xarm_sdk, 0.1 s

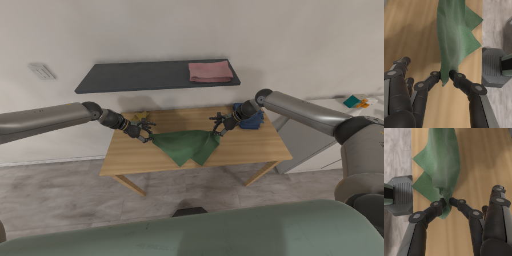R 560 -192 157, 9 56 -82, 100 -7 6, 1, tips 0 -10 146, 23 88 141, 0 9 148, -23 78 145. L 561 182 157, 7 -57 -82, -100 -3 -6, 0, tips 0 10 146, 23 -78 145, 0 -8 148, -23 -78 145. Base. Head -6 52. Camera 131 -8 764, 61 -6 -79, -10 -99 0
right.set_servo_cartesian([560.1, -191.7, 156.8, 175.5, -34.2, 88.7])
right.set_gripper_position(5)
right.move_thumb(0.0, -9.8, 145.6)
right.move_index(23.0, 88.0, 140.7)
right.move_middle(0.0, 8.6, 147.8)
right.move_ring(-23.0, 77.5, 145.1)
left.set_servo_cartesian([560.9, 181.8, 156.8, -175.7, -35.1, -90.8])
left.set_gripper_position(1)
left.move_thumb(0.0, 10.2, 146.2)
left.move_index(23.0, -77.6, 144.9)
left.move_middle(0.0, -7.7, 148.1)
left.move_ring(-23.0, -78.0, 145.3)
base.move(0.0, 0.0, 0.0)
head.move(-6.0, 52.0)

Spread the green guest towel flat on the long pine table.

right.set_servo_cartesian([537.0, -191.0, 184.1, 176.1, -35.3, 88.9])
right.set_gripper_position(0)
right.move_thumb(0.0, 18.1, 129.2)
right.move_index(23.0, 89.1, 139.7)
right.move_middle(0.0, -32.7, 119.2)
right.move_ring(-23.0, 77.2, 145.2)
left.set_servo_cartesian([537.7, 182.2, 184.0, -176.8, -35.6, -90.5])
left.set_gripper_position(3)
left.move_thumb(0.0, -18.9, 129.5)
left.move_index(23.0, -77.2, 144.6)
left.move_middle(0.0, 33.3, 119.1)
left.move_ring(-23.0, -77.9, 145.3)
base.move(0.0, -0.1, 0.0)
head.move(-5.9, 51.9)
